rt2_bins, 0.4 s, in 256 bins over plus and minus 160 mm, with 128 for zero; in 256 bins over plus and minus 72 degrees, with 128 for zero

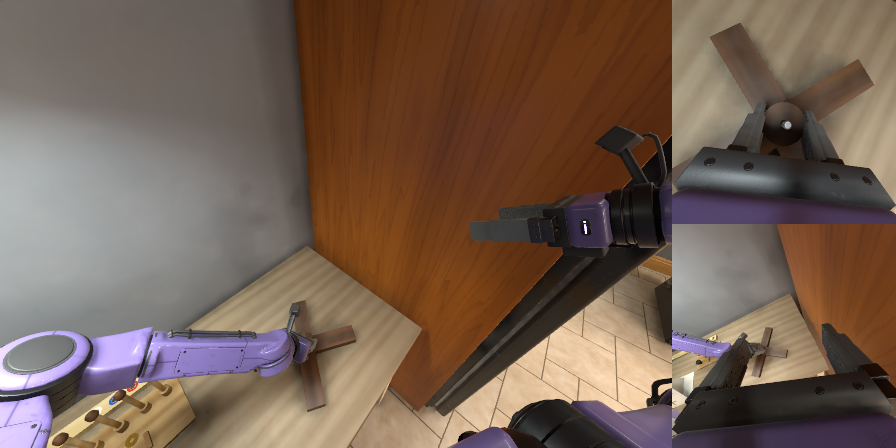R 323 -361 1337, 76 31 -57, 28 -95 -15, 94. L 457 -33 853, 40 -37 -84, -68 -74 0, 47. Base. Camera 132 -27 1565, 74 -24 -63, -31 -95 0

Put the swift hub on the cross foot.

0 128 128 128 128 128 128 0 128 128 126 128 128 128 153 128 128 128
